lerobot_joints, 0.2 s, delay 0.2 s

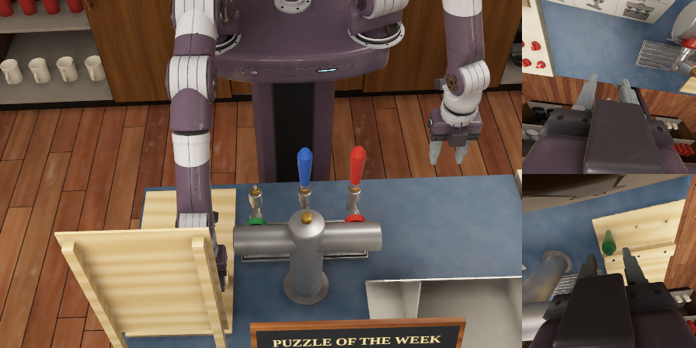R joints 2 67 22 54 0 37 -2, 554 -207 149, -1 0 -100, 0 -100 0, 48. L joints 23 9 42 103 -1 25 -23, 352 315 317, -1 0 -100, -1 -100 0, 44. Torso joints 850. Base. Camera 1235 -33 1326, -64 -4 -76, 0 100 -5
{"right_j1.pos": 2.0, "right_j2.pos": 67.3, "right_j3.pos": 22.3, "right_j4.pos": 54.0, "right_j5.pos": -0.4, "right_j6.pos": 36.8, "right_j7.pos": -1.5, "right_grip.pos": 52, "left_j1.pos": 23.3, "left_j2.pos": 9.0, "left_j3.pos": 42.4, "left_j4.pos": 103.3, "left_j5.pos": -0.5, "left_j6.pos": 25.5, "left_j7.pos": -23.5, "left_grip.pos": 47, "t1.pos": 849.6, "forward.pos": 0.0, "left.pos": 0.0, "turn_left.pos": 0.0}

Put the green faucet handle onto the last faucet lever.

{"right_j1.pos": 1.9, "right_j2.pos": 71.6, "right_j3.pos": 21.4, "right_j4.pos": 50.9, "right_j5.pos": -0.4, "right_j6.pos": 36.4, "right_j7.pos": -1.4, "right_grip.pos": 51, "left_j1.pos": 23.3, "left_j2.pos": 9.0, "left_j3.pos": 42.4, "left_j4.pos": 103.3, "left_j5.pos": -0.5, "left_j6.pos": 25.5, "left_j7.pos": -23.5, "left_grip.pos": 47, "t1.pos": 849.6, "forward.pos": 0.0, "left.pos": 0.1, "turn_left.pos": 0.0}
